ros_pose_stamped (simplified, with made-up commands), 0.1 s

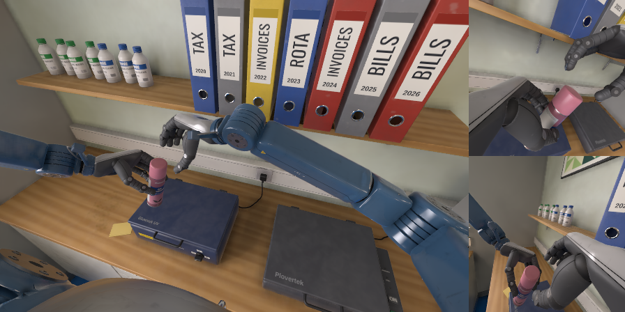R 502 412 532, -23 52 -82, 55 76 33, 82, tips 21 15 177, 30 118 178, 6 118 178, -18 119 173, -39 122 155. L 471 478 409, 6 -79 -61, -99 -12 6, 45, tips 21 -27 177, 30 -92 178, 6 -94 178, -18 -92 173, -39 -90 155. Head 24 39. Camera 136 42 923, 71 31 -63, 41 -91 0
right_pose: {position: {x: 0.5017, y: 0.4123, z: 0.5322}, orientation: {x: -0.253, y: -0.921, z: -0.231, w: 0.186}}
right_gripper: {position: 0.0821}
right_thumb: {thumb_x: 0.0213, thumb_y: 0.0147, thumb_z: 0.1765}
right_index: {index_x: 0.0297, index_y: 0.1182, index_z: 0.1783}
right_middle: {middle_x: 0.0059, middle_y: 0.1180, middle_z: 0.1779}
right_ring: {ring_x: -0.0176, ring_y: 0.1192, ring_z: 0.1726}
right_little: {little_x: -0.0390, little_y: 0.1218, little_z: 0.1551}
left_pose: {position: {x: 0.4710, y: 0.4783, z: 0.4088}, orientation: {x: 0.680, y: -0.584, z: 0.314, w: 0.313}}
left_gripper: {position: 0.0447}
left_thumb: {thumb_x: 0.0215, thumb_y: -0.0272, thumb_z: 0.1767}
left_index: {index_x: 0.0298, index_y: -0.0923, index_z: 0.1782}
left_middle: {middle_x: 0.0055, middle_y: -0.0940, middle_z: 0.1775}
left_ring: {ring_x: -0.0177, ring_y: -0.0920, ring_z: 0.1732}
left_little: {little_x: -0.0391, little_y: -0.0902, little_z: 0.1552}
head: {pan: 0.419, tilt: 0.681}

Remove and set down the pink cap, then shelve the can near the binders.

right_pose: {position: {x: 0.4977, y: 0.4165, z: 0.5297}, orientation: {x: -0.254, y: -0.922, z: -0.228, w: 0.184}}
right_gripper: {position: 0.0824}
right_thumb: {thumb_x: 0.0213, thumb_y: 0.0149, thumb_z: 0.1766}
right_index: {index_x: 0.0297, index_y: 0.1187, index_z: 0.1783}
right_middle: {middle_x: 0.0058, middle_y: 0.1172, middle_z: 0.1779}
right_ring: {ring_x: -0.0176, ring_y: 0.1190, ring_z: 0.1726}
right_little: {little_x: -0.0390, little_y: 0.1217, little_z: 0.1551}
left_pose: {position: {x: 0.4710, y: 0.4786, z: 0.4092}, orientation: {x: 0.680, y: -0.584, z: 0.314, w: 0.313}}
left_gripper: {position: 0.0296}
left_thumb: {thumb_x: 0.0195, thumb_y: -0.0652, thumb_z: 0.1667}
left_index: {index_x: 0.0288, index_y: -0.0723, index_z: 0.1722}
left_middle: {middle_x: 0.0059, middle_y: -0.0837, middle_z: 0.1742}
left_ring: {ring_x: -0.0167, ring_y: -0.0840, ring_z: 0.1702}
